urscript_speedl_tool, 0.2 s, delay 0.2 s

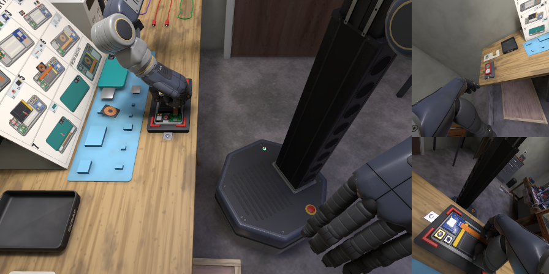R -97 543 512, -10 99 -1, 99 10 -1, 7, tips 18 31 107, 18 63 108, 6 43 74, -10 41 65, -22 40 59. L 167 304 117, 0 100 0, 89 0 45, 96, tips 15 12 123, 21 -106 124, 4 -106 125, -13 -107 122, -28 -104 102. Base. Camera 1420, -1 81 59, 100 1 0

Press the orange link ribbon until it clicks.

speedl(in_tool([0.002, 0.001, 0.004, 0.00, 0.00, 0.00]), a=5) # right
rq_move(235) # right
set_thumb([0.000, 0.000, 0.000]) # right
set_index([0.000, 0.000, 0.000]) # right
set_middle([0.000, 0.000, 0.000]) # right
set_ring([0.000, 0.000, 0.000]) # right
set_little([0.000, 0.000, 0.000]) # right
speedl(in_tool([-0.002, -0.002, 0.001, 0.00, 0.00, 0.00]), a=5) # left
rq_move(0) # left
set_thumb([0.000, 0.000, 0.000]) # left
set_index([0.000, 0.000, 0.000]) # left
set_middle([0.000, 0.000, 0.000]) # left
set_ring([0.000, 0.000, 0.000]) # left
set_little([0.000, 0.000, 0.000]) # left
set_base([0.000, 0.000, 0.00])
